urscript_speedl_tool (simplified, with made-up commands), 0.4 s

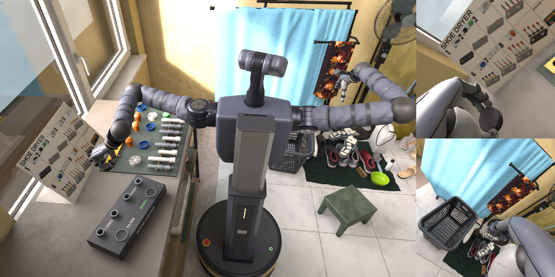R 670 851 1206, 0 100 0, 11 0 99, 96, tips 15 -12 123, 21 106 124, 4 106 125, -13 107 122, -28 104 102. L -441 899 774, -1 99 -14, 99 -1 -13, 34, tips 14 -23 124, 24 -72 125, 6 -72 125, -10 -43 56, -22 -42 51. Base. Camera 1113, -1 70 72, 100 1 0

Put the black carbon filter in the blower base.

right: speedl(in_tool([0.000, 0.000, 0.000, 0.00, 0.00, 0.00]), a=5)
right: rq_move(0)
right: set_thumb([0.000, 0.000, 0.000])
right: set_index([0.000, 0.000, 0.000])
right: set_middle([0.000, 0.000, 0.000])
right: set_ring([0.000, 0.000, 0.000])
right: set_little([0.000, 0.000, 0.000])
left: speedl(in_tool([-0.203, 0.079, 0.088, -0.03, 0.13, -0.48]), a=5)
left: rq_move(204)
left: set_thumb([0.000, 0.000, 0.000])
left: set_index([0.000, 0.000, 0.000])
left: set_middle([0.000, 0.000, 0.000])
left: set_ring([0.000, 0.000, 0.000])
left: set_little([0.000, 0.000, 0.000])
set_base([0.000, 0.000, 0.000])
